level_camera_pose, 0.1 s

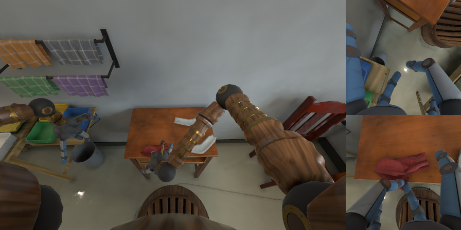R -99 846 276, -25 84 49, 64 52 -57, 0, tips 0 -10 179, 116 0 177, 0 9 181, -115 0 177. L -523 720 346, 8 100 -2, 96 -8 -27, 28, tips 0 24 179, 146 0 157, 0 -24 179, -144 0 160. Base. Head 0 55. Camera 862, 0 81 58, 100 0 0
R475711319475584549564552443000t500500500i500500500m500500500r500500500 L369680337508600498596492473028t500500500i500500500m500500500r500500500 B500500500 E500500

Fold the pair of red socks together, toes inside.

R475709319480587544567545441000t500510494i501500500m500481488 Lr497500497
